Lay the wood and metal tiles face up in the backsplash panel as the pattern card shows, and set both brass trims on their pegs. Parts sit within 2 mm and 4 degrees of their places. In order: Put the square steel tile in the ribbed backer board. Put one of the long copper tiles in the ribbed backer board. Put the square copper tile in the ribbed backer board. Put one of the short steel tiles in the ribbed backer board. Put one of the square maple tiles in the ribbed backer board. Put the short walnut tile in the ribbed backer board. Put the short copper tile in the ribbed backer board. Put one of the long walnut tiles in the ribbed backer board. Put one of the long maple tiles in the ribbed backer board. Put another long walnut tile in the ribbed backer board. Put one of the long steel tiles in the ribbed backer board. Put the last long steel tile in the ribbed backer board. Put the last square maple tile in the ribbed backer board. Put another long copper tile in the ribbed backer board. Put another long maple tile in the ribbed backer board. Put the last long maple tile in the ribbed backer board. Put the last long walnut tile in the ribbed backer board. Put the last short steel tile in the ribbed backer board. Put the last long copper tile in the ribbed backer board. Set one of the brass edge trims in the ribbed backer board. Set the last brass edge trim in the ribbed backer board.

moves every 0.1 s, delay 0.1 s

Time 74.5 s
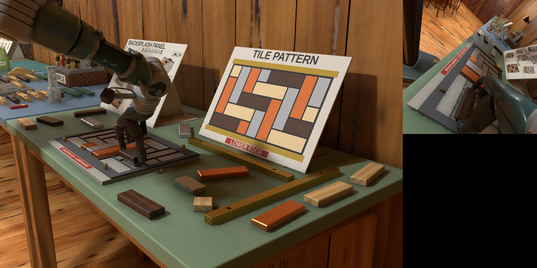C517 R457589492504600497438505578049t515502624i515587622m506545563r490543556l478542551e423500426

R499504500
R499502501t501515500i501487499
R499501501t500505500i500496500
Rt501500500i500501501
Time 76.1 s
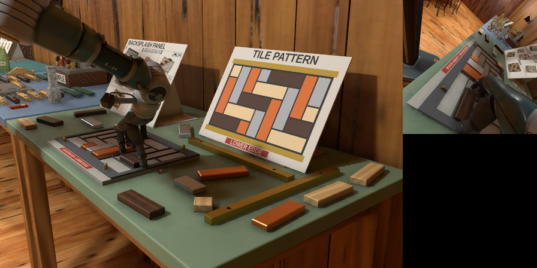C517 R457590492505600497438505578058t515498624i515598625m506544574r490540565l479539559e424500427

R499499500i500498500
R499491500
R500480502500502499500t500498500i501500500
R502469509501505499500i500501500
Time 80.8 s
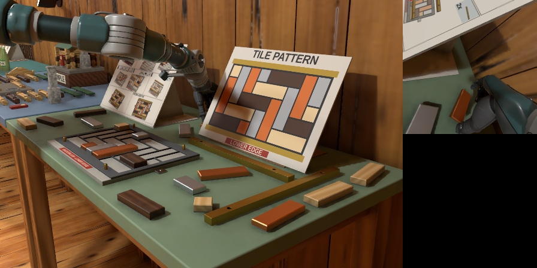C517 R505590589521598496524499597059t515496624i515598625m506544574r490540566l479539560e455518496

R498508499
R498504499
hold
hold
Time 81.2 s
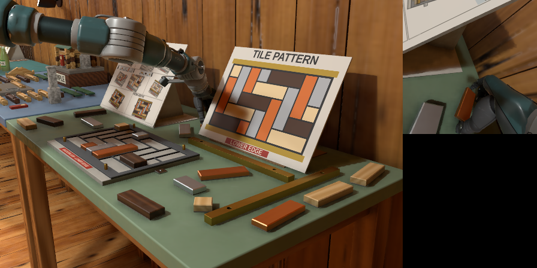C517 R504594589521598496524499597059t515496624i515598625m506544574r490540566l479539560e455519497

Rt500504500i500498500
Rt500507500i500496500
Ri500496500
Rt500505498i500496500
Rt500507493i500496499
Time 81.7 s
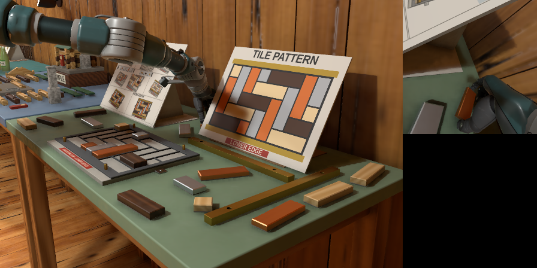C517 R504594589521598496524499597050t515503624i515593626m506544574r490540566l479539560e455519497

Rt500505495i500496498
Rt500504503i500496501
Rt500508505i501487502m500500497r500500498l500500498
Rt501517504i501480502r500500497l501500497
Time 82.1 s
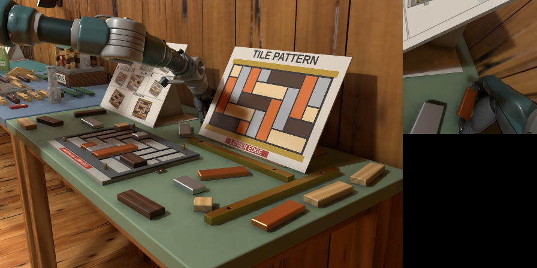C517 R504594589521598496524499597048t515505623i515592625m506544574r490540566l479539559e455519497

Rt501519500m500500497
Rt501519498i501481500m500500497r500500497l501501497
Rm500500497r500500497
Rm500500497l500500498
Rm500500497r500500497l500500498
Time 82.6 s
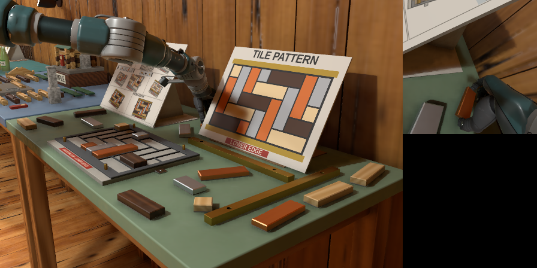C517 R504594589521598496524499597047t515506624i515591626m506544567r490540560l479540554e455519497

hold
R498498499m500500497r500501497l500501498
R498490499
R498480499500498500500
R498474499500493500500m500501498r499501498l500501499
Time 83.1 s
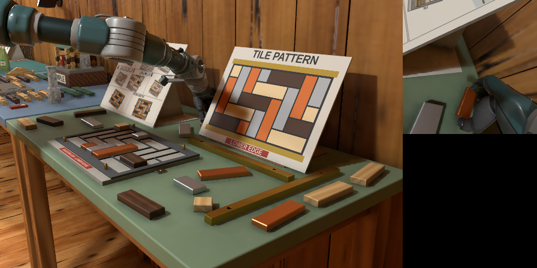C517 R504590589521598496523499597047t515506624i515591626m506544565r490541558l479541552e455518496

R496474498500487500500
R493475497500483500500
R491475495500481500500r500502499l500501499e501494494
R487477492500480500500e501494492
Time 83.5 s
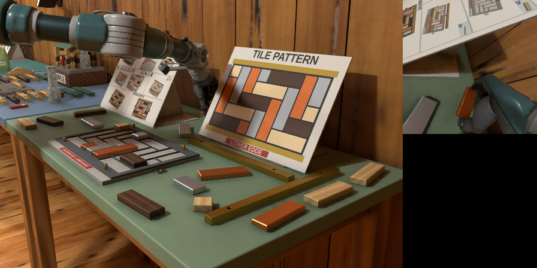C517 R503581587521598500502500600047t515506624i515591626m506545563r490542556l478542551e455515492

R484479490500480500500
R481483488500480500500
R480488487500480500500
R478492486499480500500
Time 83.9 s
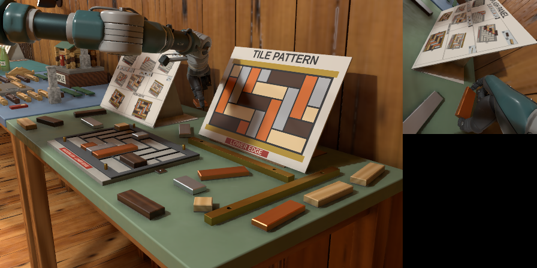C517 R496574583520598506474499597047t515506624i515591626m506545563r490543556l478542551e455513487

R478495485499481500500
R477497485499481500500
R477498485500480500500
R477498485500480501500
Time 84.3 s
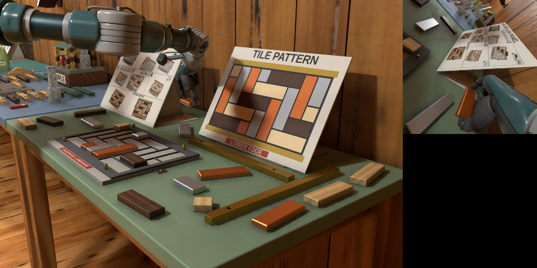C517 R488573577519598511449500586047t515506624i515591626m506545563r490543556l478542551e455513482

R477499485499480501500
R478499485499481500500
R477500486500481500500
R477500485500481500500
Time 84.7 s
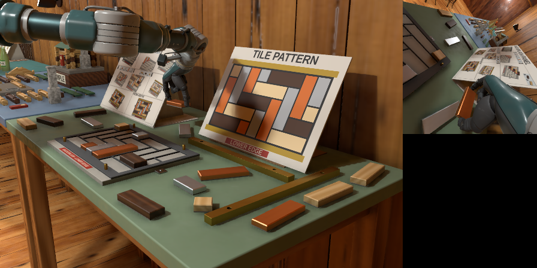C517 R479573572515598515427500569047t515506624i515591626m506545563r490543556l478542551e454513478

R477499485499480500500
R478499485499480500500e500496498
R477499486499480500500
R478499486500481500500
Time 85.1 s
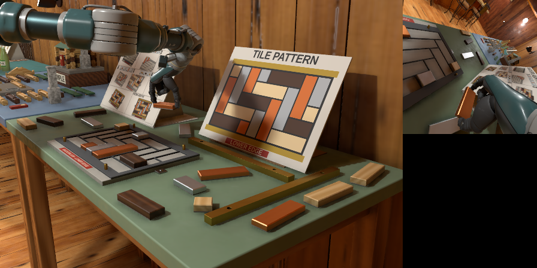C517 R470573566510598518411501546047t515506624i515591626m506545563r490543556l478542551e454512476

R477499486500481500500
R478499485500481500500
R478499485499480500500
R477499485499480500500
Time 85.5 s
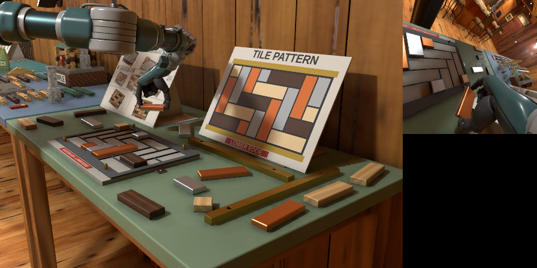C517 R461573560505598520402501520047t515506624i515591626m506545563r490543556l478542551e454512475

R477499486500480500500
R477499486500480500500
R478499486500481500500
R478499486499481500500
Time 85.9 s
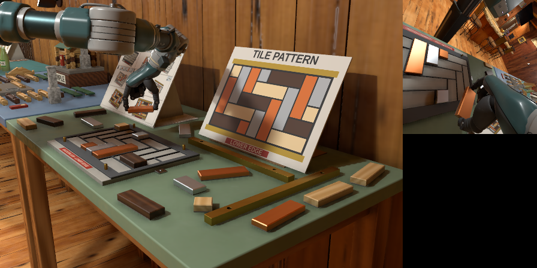C517 R453572554499598521400501492047t515506624i515591626m506545563r490543556l478542551e454512474

R478500485499480499500
R478500486500480499500
R478499486500481500500
R478499486500481500500
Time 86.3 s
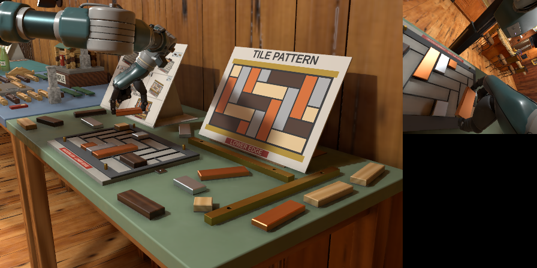C517 R444573548495598520406502465047t515506624i515591626m506545563r490543556l478542551e453512473

R479499487500480500500
R490500496500480500500
R503503506499482500500
R512514512499489500500e504507523
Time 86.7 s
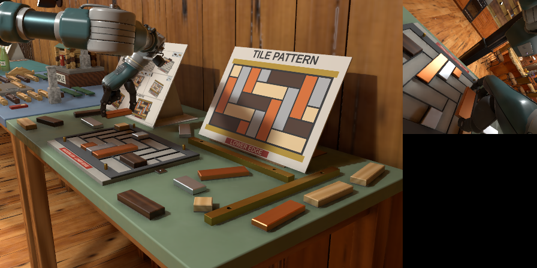C517 R440573546489598518419502441047t515506624i515591626m506545563r490543556l478542551e454513477

R513524511e503505520
R508524506e501506511
R503518502
R499512500
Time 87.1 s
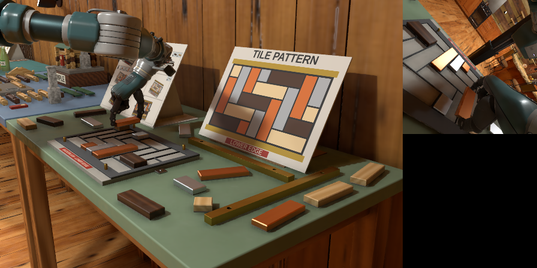C517 R444582549488598517422501438047t515506624i515591626m506545563r490543556l478542551e455516482

R499506500
R499502499
R499500499
hold
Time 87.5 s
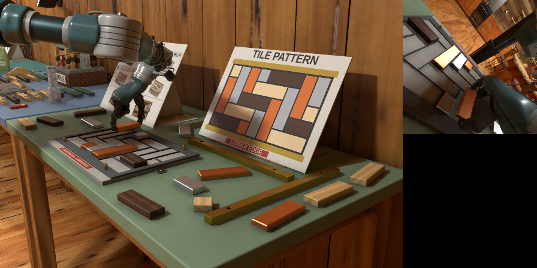C517 R444584549489598517422501438047t515506624i515591626m506545563r490543556l478542551e455516483

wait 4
R499503500
R499507501500499500500
R499510501
R499510501
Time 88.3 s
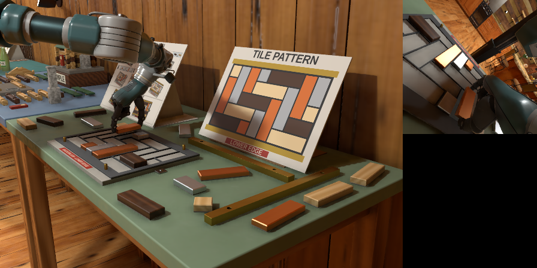C517 R444587550488598516422501437047t515506624i515591626m506545563r490543556l478542551e455517484

R499508500
R499506500
R499503500
R499502500t499514499i500485500
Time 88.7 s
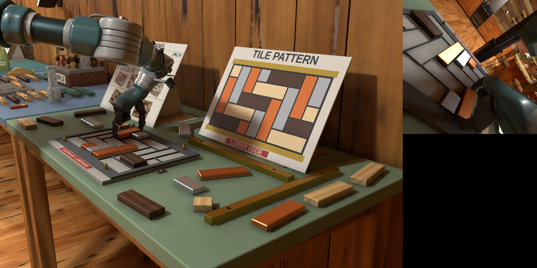C517 R444590550488598516422501437047t515506624i515591626m506545563r490543556l478542551e455518484

Rt500505500i500495500
Rt500499500i500501500
Ri500501500
R498500499t500498500i500501500
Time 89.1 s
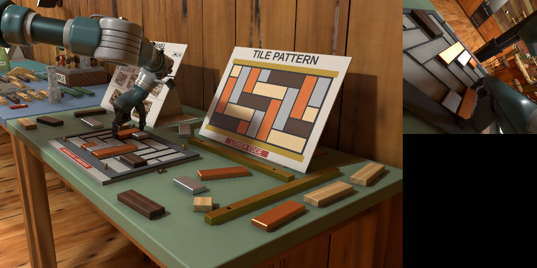C517 R445590550488598516422501437050t515504624i515593625m506545563r490543556l478542551e455518485

Rt500498500i500501500
hold
Rt500499501
Ri500499501
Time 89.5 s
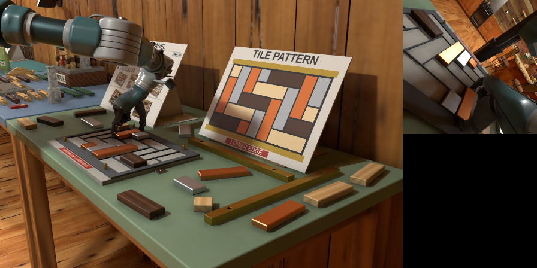C517 R444590550488598517422501437052t515502624i515594625m506545563r490543556l478542551e455518484

hold
Rt501499500i500499500
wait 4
R498489500
R497478501499500500500
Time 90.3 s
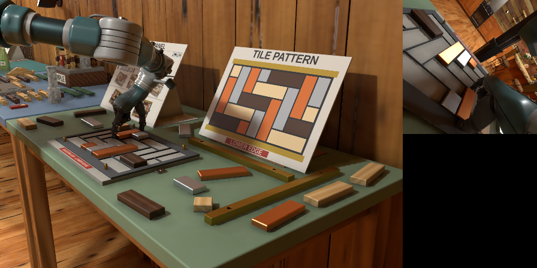C517 R444590550488598517422501437052t515502624i515593626m506545563r490543556l478542551e455518484

R490466506499499500500t500498500m500499503r500498502l500498502
R480464513498498499500t500502500i500499500m500499511r500497511l501497509
R466470522497497499500t500506495i500493494
R456481528497496499500t500511488i500489488r500499507e502500532
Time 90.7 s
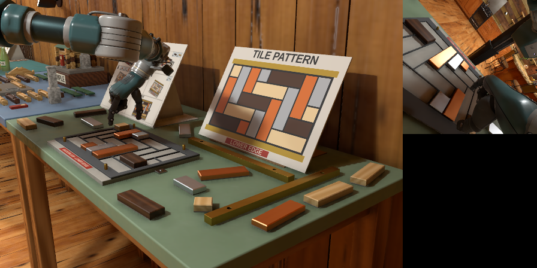C517 R439577553489598515423501436051t515502624i515592626m507543570r490540562l478539556e455516488

R451491532497496498500t501512483i501489483
R450496533497497498500t501507489i501492489
R449499532497497499500t499503498i500497499r500500499
R450500532497497499500t499501498i500499498r500501500
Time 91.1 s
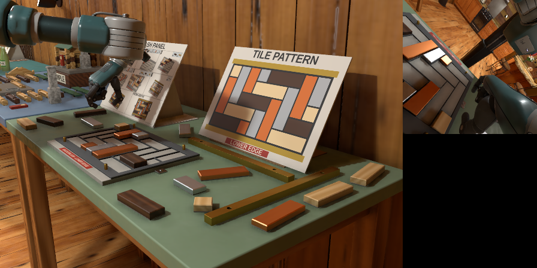C517 R420573566491599510426500432030t516515609i516578609m506544574r490540566l479539559e454519505

R450500532498497498500t499501500i500499499r500501500e488507549
R450500533498497498500t500505498i501495497m500500498r500500498l500500498e485505550
R449499532498497499500t501500498i500500499m500500501r500499500l500499500e481504551
R449500532497497499500t501502498i500498499m500500501l501500500e477506551
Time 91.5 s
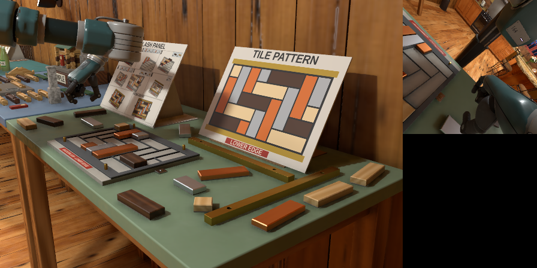C517 R400574579493600505430499429026t515518608i516575608m506544573r490540565l479539559e448521525

R450499532498497498500t501499499i500502500r500500501l500500501e474504549
R450501532498497498500i500501500e469503550
R451506532498497498500t500499500
R453513530498497498500
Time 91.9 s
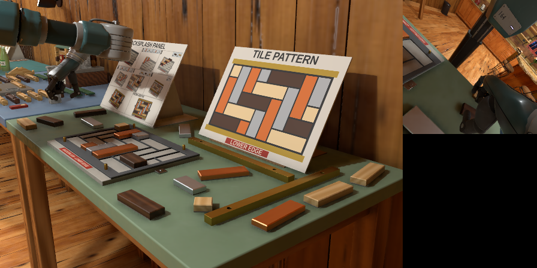C517 R380574592495600501433498426027t517518607i516576608m506544574r490540566l478539559e435523546

R464523523498497498500
R476529515499497499500
R488527507500498499500
R494520502500499499500
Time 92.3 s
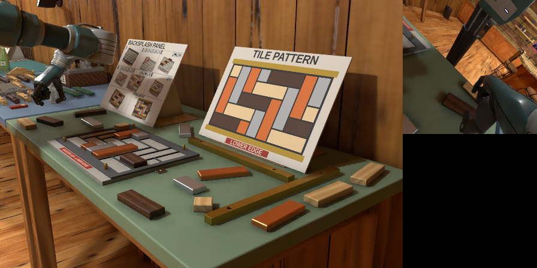C517 R367584600498600498436497423028t516517607i516576608m506544574r490540566l478539559e424529556

R498512500
R498507500
R499503500
hold
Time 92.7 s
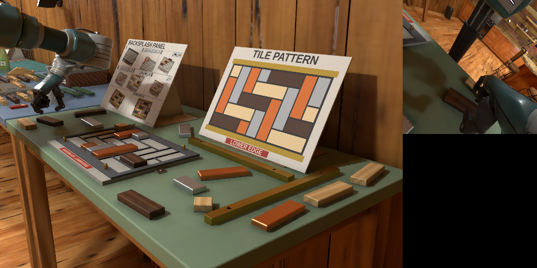C517 R366588601498600498436497423028t516517607i516576608m506544574r490540566l478539559e422530556

hold
hold
hold
hold
hold
R499500500
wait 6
R499506499500499500500e499499501
R499512499
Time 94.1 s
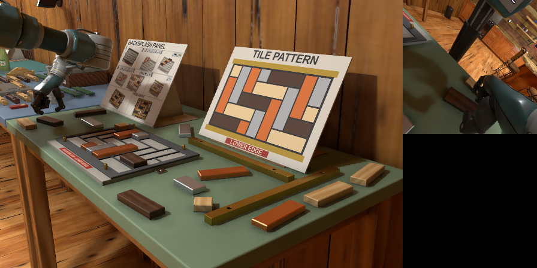C517 R366589601498600498436497423028t516517607i516576608m506544574r490540566l478539559e422530556

R499515500500499500500
R498515500
R499512500
R499508499
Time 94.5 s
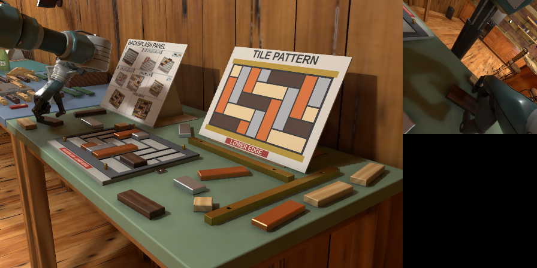C517 R366595601498600498437497422028t516517607i516576608m506544574r490540566l478539559e421533556

R499504499
R499502499
hold
R499500500t500503500i500497500
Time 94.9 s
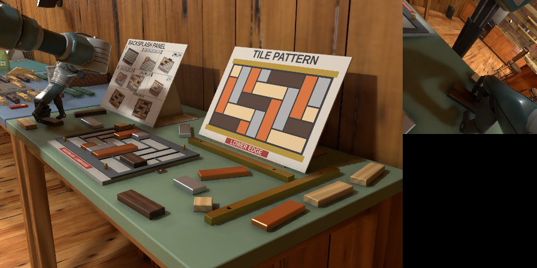C517 R366596601498600498437497422028t516517607i516576608m506544574r490540566l478539559e421533556

Rt500506500i500495500
hold
Ri501495500
Ri501495500
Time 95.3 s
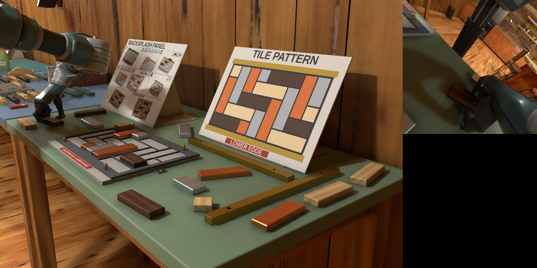C517 R366596601498600498437497422020t516522607i517572608m506544574r490540566l478539559e421533556

Rt500498499i500498499
Rt500502498i500495497m500500498r500500498l501500498
Rt501508497i501493496m500500497r500500497
Rt501509498i501492497m500500497r500500497l501501497
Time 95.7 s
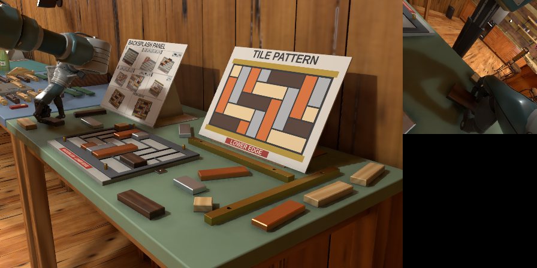C517 R366596601498600498437497422019t516522606i517569607m506544573r490540565l479539558e421533556

Rt501510497i502490497m500500497r500500497
Rm500500497r500500497l501500498
Rt501510497m500500497r500500497l500500498
Rm500500497r500500497l500500498
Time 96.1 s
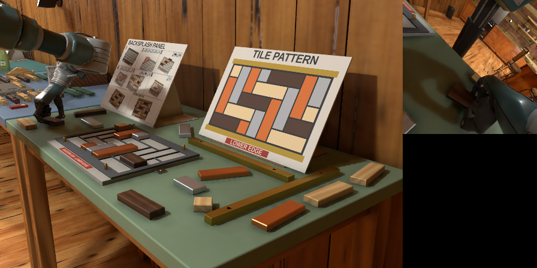C517 R366596601498600498437497422019t517523606i518569607m506544569r490540561l479540556e421533556

R499498499
R499490499m500500497r500501497l500501498
R499479498
R502467494500501500500m500500497l500501498
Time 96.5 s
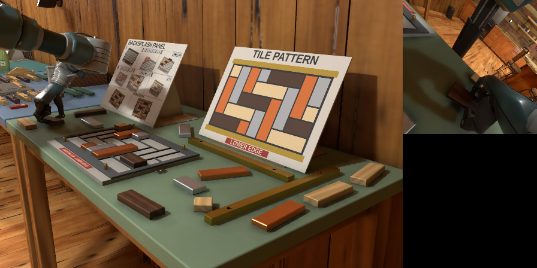C517 R366594601498600498437497422019t517523607i518569607m506544566r490540558l479540553e422532556

R506461488500503500500e519481491
R515463476500504500500m500501498r499501499l500501499
R522472464500504500500
R528485455500504500500
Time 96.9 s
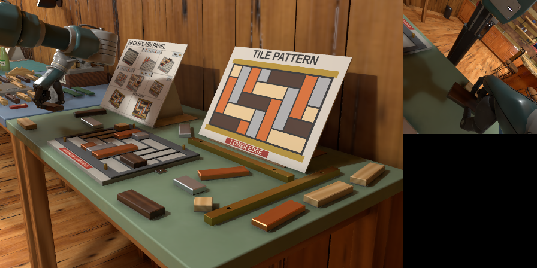C517 R371580594498600498434498425019t517523607i518569607m506544563r490541557l478542551e433525548

R529494453499504500500r500502499
R529499453499504500500e531496452
R529500453499504500500e528494449
R530500453500504500500e525493446
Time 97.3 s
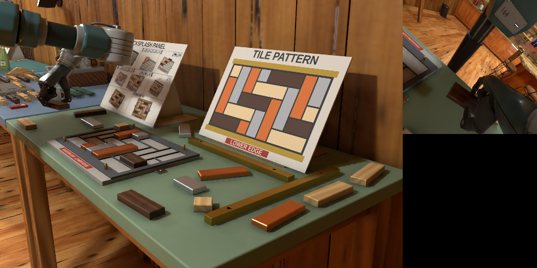C517 R383577576498600499430498429019t517523607i518569607m506545563r490543556l478542551e446524528

R530500452499504500500e521494444
R530500453499504500500e517492443
R530500453499504499500e513490442
R530503453500504499500e509489439
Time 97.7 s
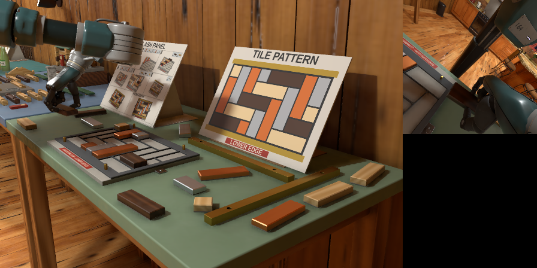C517 R397577557498600499426498433019t517523607i518569607m506545563r490543556l478542551e454520504

R528506454500504500500e504489442
R524512462499503500500
R518518471499503500500
R511519483
